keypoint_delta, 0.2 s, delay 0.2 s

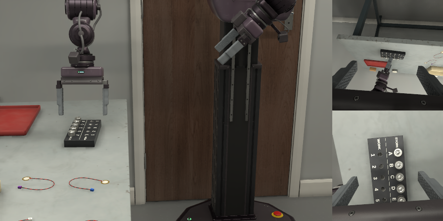R -232 461 1346, 0 97 -26, -100 0 0, 110. L 147 302 1356, -70 71 6, -3 6 -100, 110. Camera 533, 0 32 95, 100 1 0

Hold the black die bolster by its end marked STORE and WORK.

R500506498 L500500500
